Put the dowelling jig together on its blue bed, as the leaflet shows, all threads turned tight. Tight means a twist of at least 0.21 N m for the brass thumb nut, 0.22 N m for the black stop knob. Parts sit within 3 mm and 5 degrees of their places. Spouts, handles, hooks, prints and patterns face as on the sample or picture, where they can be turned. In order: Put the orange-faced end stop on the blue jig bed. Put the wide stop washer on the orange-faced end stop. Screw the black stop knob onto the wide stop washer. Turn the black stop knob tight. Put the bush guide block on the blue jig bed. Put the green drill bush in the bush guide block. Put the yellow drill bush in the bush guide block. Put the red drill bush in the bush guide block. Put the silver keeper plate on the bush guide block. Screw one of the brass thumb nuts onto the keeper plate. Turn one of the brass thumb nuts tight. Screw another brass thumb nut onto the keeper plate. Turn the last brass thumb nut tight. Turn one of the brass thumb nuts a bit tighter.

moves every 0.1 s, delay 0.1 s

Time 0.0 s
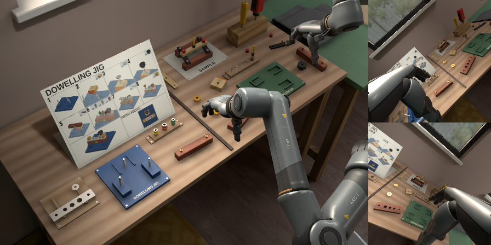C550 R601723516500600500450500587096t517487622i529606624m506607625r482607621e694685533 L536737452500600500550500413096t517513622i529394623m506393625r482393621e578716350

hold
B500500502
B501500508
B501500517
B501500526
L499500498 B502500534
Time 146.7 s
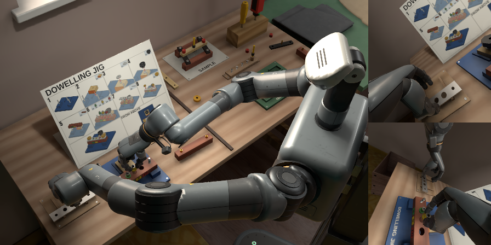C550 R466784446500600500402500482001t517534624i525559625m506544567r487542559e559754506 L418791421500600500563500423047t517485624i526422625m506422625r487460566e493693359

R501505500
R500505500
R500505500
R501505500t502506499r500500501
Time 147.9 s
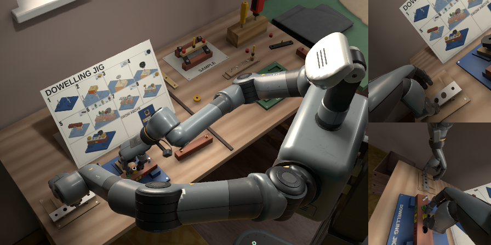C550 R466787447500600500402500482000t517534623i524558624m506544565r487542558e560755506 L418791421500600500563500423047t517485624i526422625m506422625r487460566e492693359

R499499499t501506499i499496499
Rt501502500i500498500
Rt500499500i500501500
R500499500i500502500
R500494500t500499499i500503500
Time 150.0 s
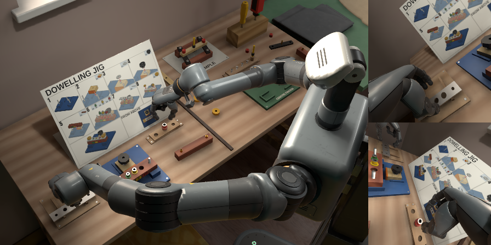C550 R489785500499600499401500516017t516523623i526570625m506544575r487540566e594757531 L418791421500600500563500423047t517485624i526422625m506422625r487460566e492693359

hold
hold
hold
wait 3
R500505500
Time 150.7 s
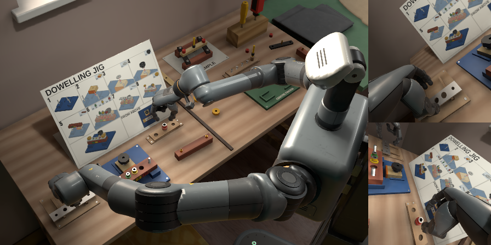C550 R489786501500600500401500516017t516523623i526570625m506544575r487540566e595757531 L418791421500600500563500423047t517485624i526422625m506422625r487460566e492693359

R499510500
R499516500
R500518500t501502500i500497500
R500516500t501503500
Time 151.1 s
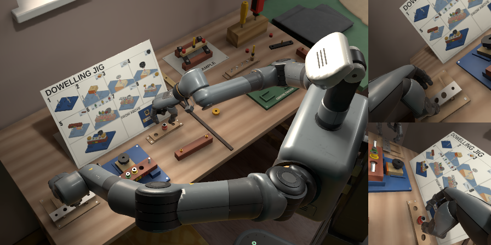C550 R489791501500600500401500516017t517524623i526570625m506544575r487540566e595759530 L418791421500600500563500423047t517485624i526422625m506422625r487460566e492693359

R500512500t500501500i500498500
R500507500t500504500i500495500
hold
Rt500504500i500495500
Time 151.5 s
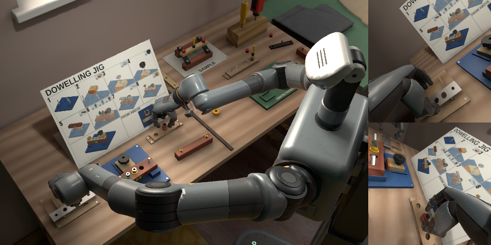C550 R489796501500600500401500516011t517527623i525565625m506544575r487540566e596761529 L418791421500600500563500423047t517485624i526422625m506422625r487460566e492693359

Rt500503500i500495500
R501500500t500503500i500495500
Rt500503500i500494500
R500500500t500499500i500498499
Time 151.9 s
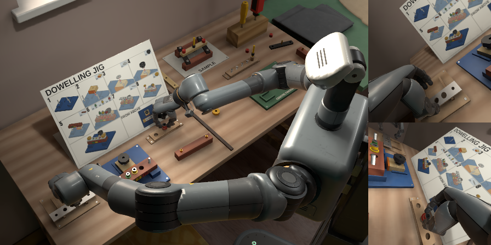C550 R489796501500600500401500516005t517530623i525559625m506544575r487540566e596761529 L418791421500600500563500423047t517485624i526422625m506422625r487460566e492693359

Rt500504499i499495498m500500499
Rt501509498i500493497m500500497r500500497
Rt501511497i499491497
R500499500m500500497r500500497
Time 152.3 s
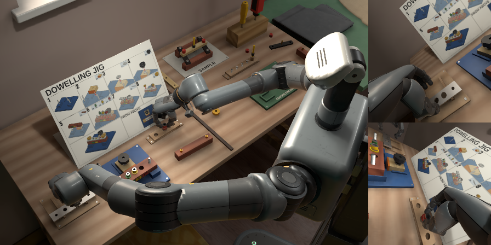C550 R489796501500600500401500516003t516531623i524558625m506544573r487540565e596761529 L418791421500600500563500423047t517485624i526422625m506422625r487460566e492693359

R500494500t502510497i499490496m500500497r500500497
R500487499m500500497r500500497
R499477497t503509498m500500497r500500497
R498470491m500500497r500500497e487490504
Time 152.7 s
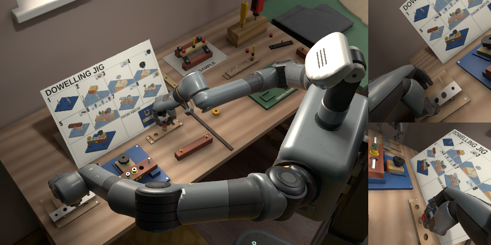C550 R489792501500600500401500516002t515532623i524557624m506544569r487540561e596760529 L418791421500600500563500423047t517485624i526422625m506422625r487460566e492693359

R493472478
R488479465i499491497m500500497r500501498
R484484454
R481487447
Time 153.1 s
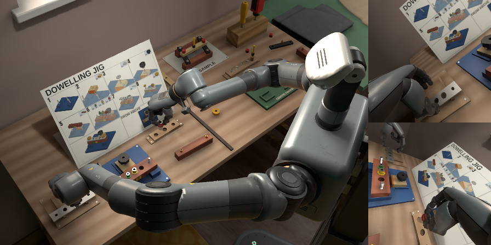C550 R485781490500600500401500516003t516532623i524557625m506544566r487541558e588758528 L418791421500600500563500423047t517485624i526422625m506422625r487460566e493693359

R481487445m500501498r500501499
R481487446
R483487448500500500500e463491472
R484490452
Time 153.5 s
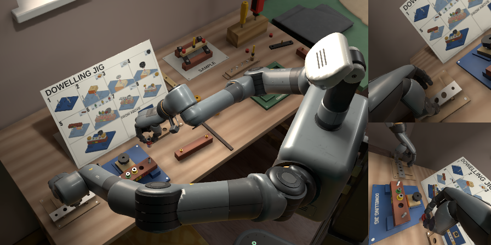C550 R476776466500600500401500516003t516532623i524558625m506545563r487542557e570757517 L418791421500600500563500423047t517485624i526422625m506422625r487460566e493693359

R488501463
R492512475
R496515488
R499513496
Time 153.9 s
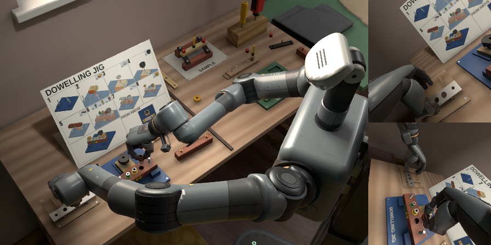C550 R471778451500600500401500516003t516532623i524558625m506545563r487542557e560755506 L418791421500600500563500423047t517485624i526422625m506422625r487460566e493693359

R500508500500500500500t504510497r500501500
R500503500
hold
hold
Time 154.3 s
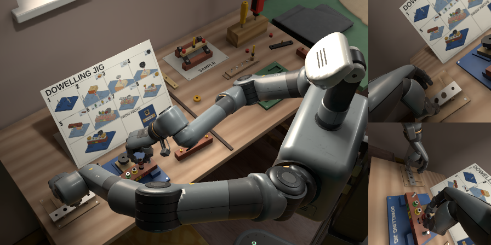C550 R471781451500600500401500516003t517532623i524558625m506545563r486543557e560756505 L418791421500600500563500423047t517485624i526422625m506422625r487460566e492693359

hold
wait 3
R499502501
R499504501
R500505501
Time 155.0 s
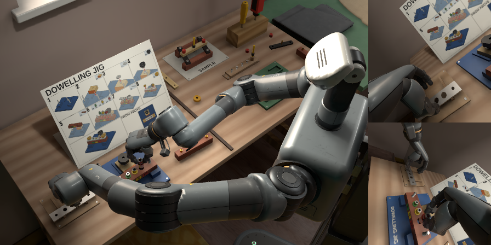C550 R471781451500600500401500517003t517532623i524558625m506545563r486543557e561756505 L418791421500600500563500423047t517485624i526422625m506422625r487460566e492693359

R500505501
R500505500
R500504500
R500504500
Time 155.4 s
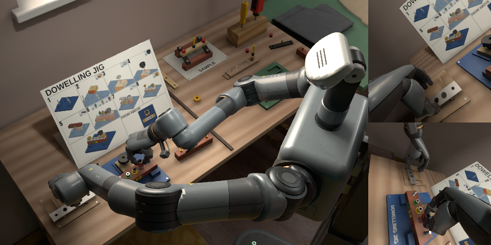C550 R471784451500600500401500517003t517532623i524558625m506545563r486543557e561757505 L418791421500600500563500423047t517485624i526422625m506422625r487460566e493693359

R500505500
R500505500
R501505500
R501505500
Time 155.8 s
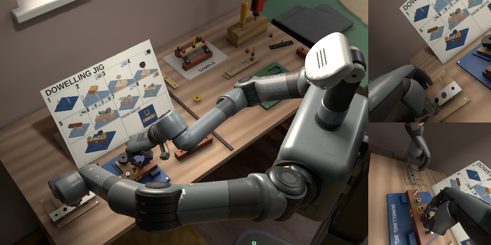C550 R471786451500600500401500516003t517532623i524558625m506545563r486543557e562758505 L418791421500600500563500423047t517485624i526422625m506422625r487460566e493693359

R500505500
R500505500
R501505500
R501504500
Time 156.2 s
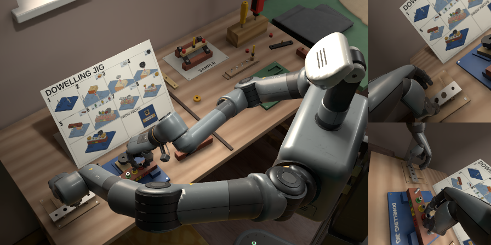C550 R471788451500600500401500516003t517532623i524558625m506545563r486543557e562758505 L418791421500600500563500423047t517485624i526422625m506422625r487460566e493693359

R500502500
hold
hold
Rt502507498i499492497 L499505499
R500500500t501502499i500497499 L499510497500499500500
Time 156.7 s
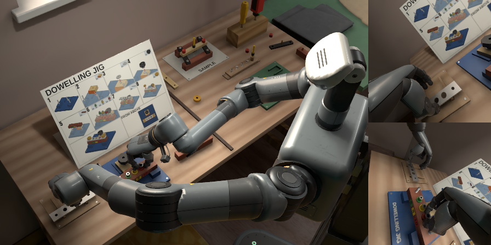C550 R471789451500600500401500516003t517532623i524558625m506545563r486543557e563759505 L418791421500600500563500423047t517485624i526422625m506422625r487460566e493693359

Rt500499500i500501500 L499516497
R500499500t500499500i500502500 L499517498500499500500t500497500i500503500m500503500
R500493500t500499500i500502500 L499516499i500502500m500502500
R501487501t500498500i500503500 L500512500t500492499i500504499m500504499r500500498
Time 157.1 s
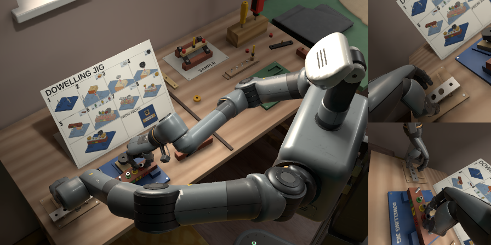C550 R471788451500600500401500516006t516530623i525559625m506545563r486543557e563759505 L418797420500600500564500423046t517485624i526423625m506422625r487460566e491696360

R505482506t501495500i501507500m500500502r500499501e499493508 L500507500t499496500i500505500m500505500r500500501
R510481513t500496500m500499506r500499505 Lt500496500m500505500r500500501
R518485526500501500500t500498500m500498507r500497507 L501500500t500497500i500504500m500505500
R526492538i500502500m500499507r500498507 Lt500496500i500505500m500505500
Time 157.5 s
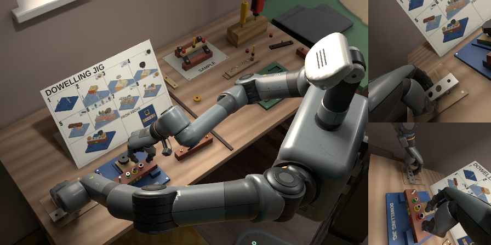C550 R473782454500600500401500516013t517526623i525565625m506544566r487542558e563757508 L417801419500600500564500423035t517479623i526428625m506428625r487460567e491699361

R532495547500502500500m500500505 Li500505500m500505500
R535496551m500501504r500500503 L500499501t500501500i500505500m500500499
R535496553500502499500e546499533 Lt500497499i500501499m500501499
R533495553500502499500e547494531 Lt501491498i500502499m500503499r500500498
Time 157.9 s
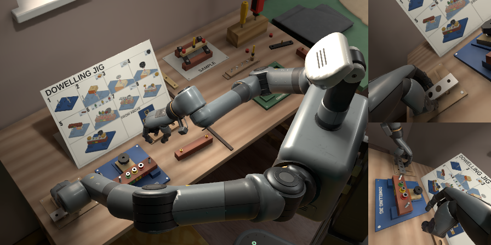C550 R486779473499600500402499519013t517525623i525567625m506544573r487540566e578759521 L418801420500600500564500423030t517478624i525432625m506432625r487460567e491699361

R528495549 Lt501485497i500504499m500506499r500500497
R522496543500501500500 Lm500506498r500500497
R515498531 Li499507499m500507498r500500497
R509499519500501499500 Lr500500497
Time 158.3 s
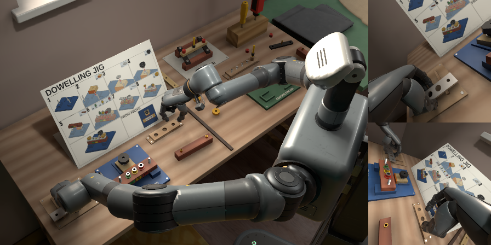C550 R498777494499600500402499521014t517525623i525567625m506544574r487540567e597757532 L418801420500600500564500423028t517475623i526431625m506432625r487460564e491699361

R504499509 Lr500500497
Lr500500497
hold
Lr500499497
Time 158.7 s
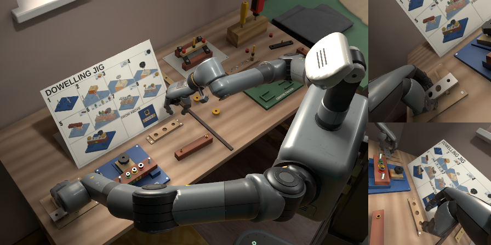C550 R501776499500600500402500522014t517525623i525567625m506544575r487540567e601756534 L418801420500600500564500423027t517476623i525432625m506432624r487460560e491699361

R501500500 L500499500
R505499504500501500500 L500494500
R510499511 L501487500r500499499
R520498521500502500500 L505475502
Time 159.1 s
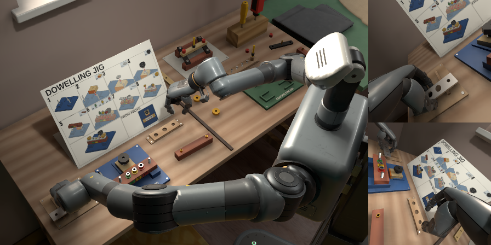C550 R502776501500600500403500522014t517525623i525567625m506544575r487540567e602755534 L417799420500600500564500423027t517476623i525432625m506432624r487459557e491698361

R530496531500503500500 L510465505
R538496539500505500500 L521462510
R541496542500505500500 L531467515e514461502
R536496537500504500500 L532478516e512470501
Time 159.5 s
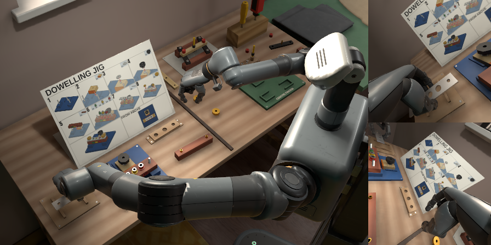C550 R515775515500600500404500528014t517525623i525567625m506544575r487540567e618752537 L424785423500600500564500423027t517476623i525432625m506432625r487458557e494687359

R527497528500503500500 L530490515e508490490
R522498524500503500500 L528497514e504508477
R524498526500503500500 L530498515e503518471
R533496534501504500500 L540494520e503522471
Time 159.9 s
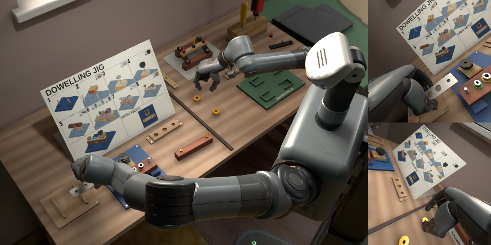C550 R528773527499600499405500532014t517525623i525567625m506544575r487540567e636746536 L437781430500600500564500423027t517476623i525432625m506432625r487458557e498681355

R542496542500505499500 L548492525e502522476
R545496545500505499500 L549491526500500501500e501513487
R541497543500505500500 L545494523e499505499
R532500535500504500500 L535500518
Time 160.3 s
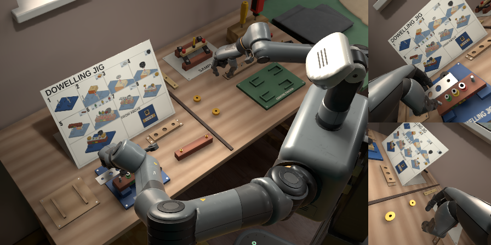C550 R545772545500600499408500538014t517525623i525567625m506544575r487540567e654742529 L457777440499600500564500424027t517476623i525432625m506432625r487458557e499689345

R523504525501503499500 L524506513
R512509513 L513511507
R505511506 L505511502
R501507502 L501507501
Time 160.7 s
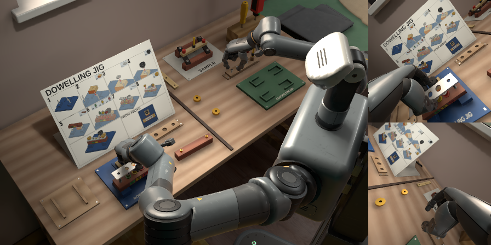C550 R553774554500600500409500541014t517525623i525567625m506544575r487540567e661744523 L466780445500600500564500424027t517476623i525432625m506432625r487458557e498691347

hold
hold
L500499499
hold
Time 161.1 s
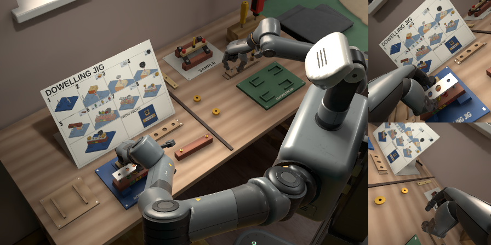C550 R554775555500600500409500541014t517525623i525567625m506544575r487540567e661744522 L466781445500600500564500423027t517476623i525432625m506432625r487458557e497692347

hold
hold
L500500500
L500502500501500500500
L500504500
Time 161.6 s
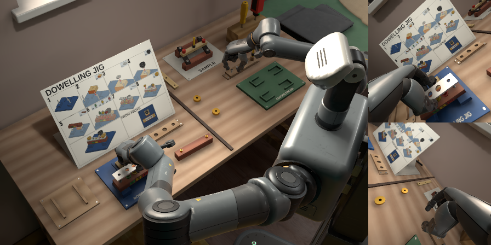C550 R554775555500600500409500541014t517525623i525567625m506544575r487540567e661744522 L466781445500600500564500423027t517476623i525432625m506432625r487458557e497692347

L500505500501501500500
L500505500
L500505500
L500505500
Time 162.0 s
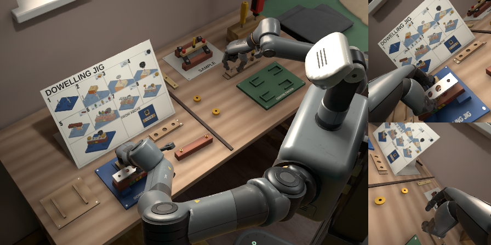C550 R553775555500600500409500541014t517525623i525567625m506544575r487540567e661744522 L466784445500600501564501423027t517476623i525432625m506432625r487458557e497694347

L500505500
L500505500
L500505500
L500505500
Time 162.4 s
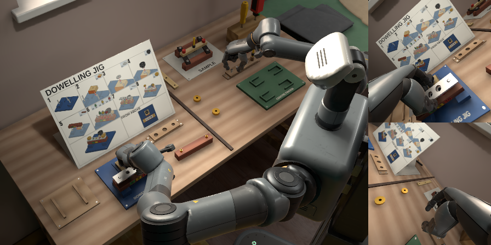C550 R554775555500600500409500541014t517525623i525567625m506544575r487540567e661744522 L466786445500600501564501423027t517476623i525432625m506432625r487458557e496695347

L500505500
L500505500
L500504500
L500503500
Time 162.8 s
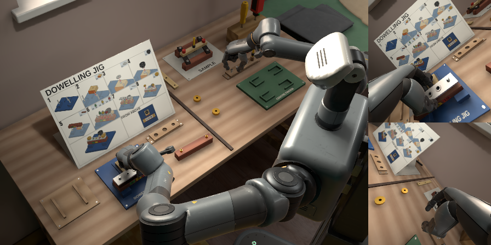C550 R554775555500600500409500541014t517525623i525567625m506544575r487540567e661744522 L466788445500600501564501423027t517476623i525432625m506432625r487458557e496697348

hold
hold
Lt501492499i500504499m500505499
Lt500498500i500501500m500501500
Lt500501500i500499500m500499500
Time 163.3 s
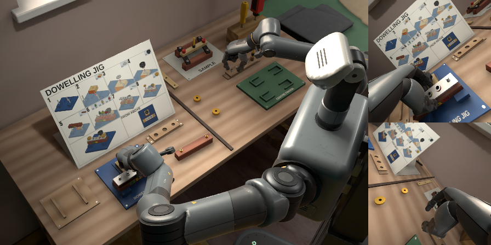C550 R554775555500600500409500541014t517525623i525567625m506544575r487540567e661744522 L466789445500600501564501423028t517476623i525432625m506432624r487458557e495698348

L500499500i500498500m500498500
L500495500t500501500i500498500m500497500
L500490500t500502500i500497500m500497500
L500488500t500505500i501493500m500494500r500501502
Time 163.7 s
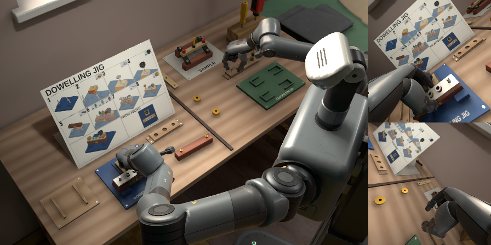C550 R553775555500600500409500541014t517525623i525567625m506544575r487540567e661744522 L466788445500600501564501423031t517478624i526430625m506430625r487458557e496697347

L501489500t500504500i501495500r500501505e503491499
L501493499r500501505e502493500
Lr500501506
L499500500r500501505
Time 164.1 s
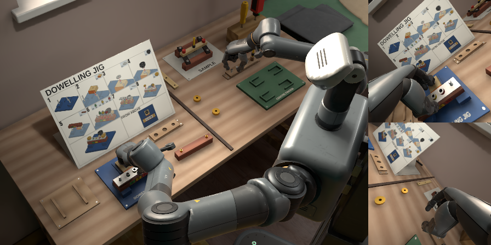C550 R554775555500600500409500541014t517525623i525567625m506544575r487540567e661744523 L466784445500600501564501423041t517482624i526424625m506424625r487459561e497694347

hold
Lr500500502
hold
Lt500501500i500498500m500501500
Lt500507501i501491501m500509497
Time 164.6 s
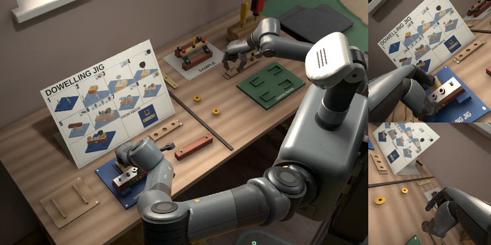C550 R554775555500600500409500541014t517525623i525567625m506544575r487540567e661744522 L466784445500600501564501423042t517482624i526424625m506424625r487460566e497694347

Lt500518501i502481501m500522481
Lt500525499i502477499m500529462
Lt501523497i502481497m500520457
Lm500509475
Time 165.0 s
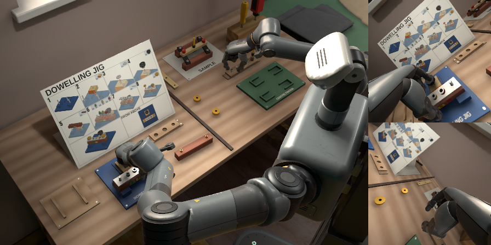C550 R554775555500600500409500541014t517525623i525567625m506544575r487540567e661744522 L466784445500600501564501423060t516503624i528402625m506452595r487460566e497694347

Lm500501489
Lm500500496
hold
hold
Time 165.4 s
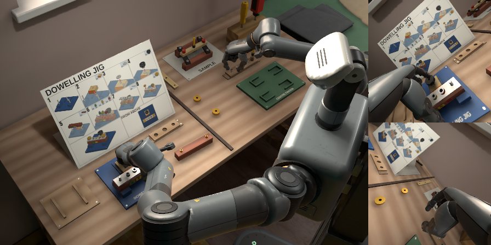C550 R554775555500600500409500541014t517525623i525567625m506544575r487540567e661744522 L466784445500600501564501423071t517513622i529395623m506456575r487460566e497694347

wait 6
L501493501t500488502i499511502
L502487503t499482502i498516502
L507485512500501500500t499484501i498515501
L514488523500502500500t500488500i499511500
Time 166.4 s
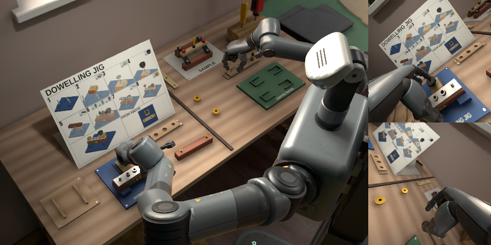C550 R553775555500600500409500541014t517525623i525567625m506544575r487540567e661744522 L466781446500600501564501423056t517503624i528405625m506456575r487460566e497692347

L521495536500504500500t500488500i499510500e490496529
L526502546500505500500i499511500
L529504552499505501500i500504500
L530505554500505500500i500504500
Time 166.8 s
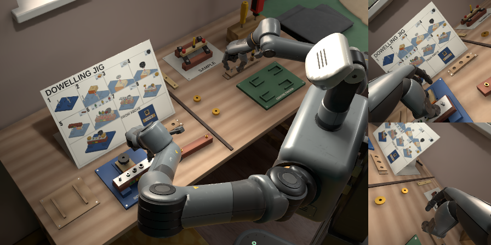C550 R554775555500600500409500541014t517525623i525567625m506544575r487540567e661745523 L475778460500600501559501420033t517487624i527420625m506456575r487460566e493691358

L531505554500505500500e492508552
L531505554500506500500t500498500e497506554
L531504554501506500500i499505499m500500499e502506554
L531505553501505500500i500500499m500501500e506508552
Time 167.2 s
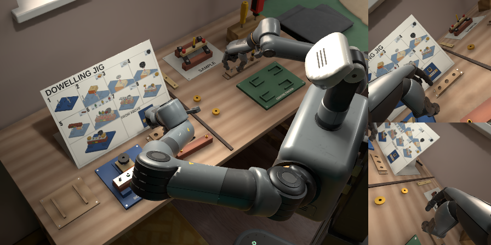C550 R553775555500600500409500541014t517525623i525567625m506544575r487540567e661744523 L488781484500600500553500415029t517485624i526423625m506456575r487460566e490694381

L531505554500505500500i500499500e510510552
L531505554500506500500e514511551
L531505553501506500500e518512549
L530505553501505501500m500499500e523512548
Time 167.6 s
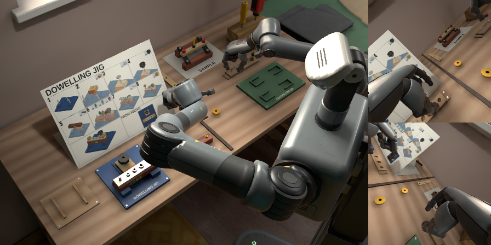C550 R554775555500600500409500541014t517525623i525567625m506544575r487540567e661744523 L501783508500600500545500411027t517484624i526424625m506457575r487460566e494698405

L529505552500505501500e527515546
L528505550500505500500e530515542
L523509541501504500500e528517535
L516513530501503500500e523518525
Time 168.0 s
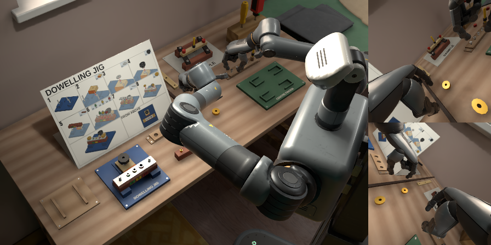C550 R554775555500600500409500541014t517525623i525567625m506544575r487540567e661744523 L514786531500600499538499408027t517484624i526424625m506456575r487460566e506704425

R500500499 L508515516501502500500
L502513506
L499508501
hold
